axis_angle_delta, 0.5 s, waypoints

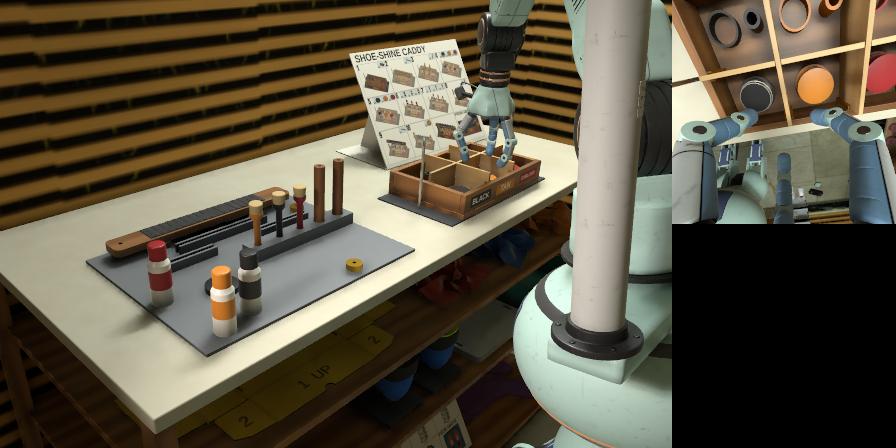R 366 -315 115, -1 -1 -100, -64 -77 1, 67, tips 0 -42 146, 36 21 147, -36 21 147. Base. Camera -281 782 527, 64 -64 -43, -70 -71 2

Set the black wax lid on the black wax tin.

position: -1.5 20.1 0.5; rotation: 0.05 0.01 1.00 11.4; gripper: 6.8; thumb: 0.0 -0.1 0.0; index: 0.0 0.0 0.0; middle: 0.0 0.0 0.0
base: 0.0 0.0 0.0
